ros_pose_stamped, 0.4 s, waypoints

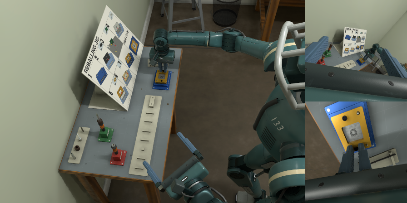R 539 -430 49, 1 1 -100, 100 -10 1, 11. L 425 190 446, 66 -75 -7, -70 -65 30, 110. Base. Camera 325 569 1240, 16 -55 -82, -98 -16 -9
right_pose: {position: {x: 0.5391, y: -0.4298, z: 0.0489}, orientation: {x: -0.740, y: -0.672, z: -0.006, w: 0.001}}
right_gripper: {position: 0.0110}
left_pose: {position: {x: 0.4252, y: 0.1903, z: 0.4461}, orientation: {x: 0.705, y: -0.195, z: 0.572, w: 0.371}}
left_gripper: {position: 0.1100}
base: {forward: 0.0000, left: 0.0000, turn_left: 0.000}

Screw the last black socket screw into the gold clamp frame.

right_pose: {position: {x: 0.5379, y: -0.4301, z: 0.0488}, orientation: {x: -0.342, y: -0.940, z: -0.004, w: -0.001}}
left_pose: {position: {x: 0.4254, y: 0.1901, z: 0.4459}, orientation: {x: 0.705, y: -0.195, z: 0.572, w: 0.371}}
base: {forward: -0.0001, left: -0.0001, turn_left: 0.000}
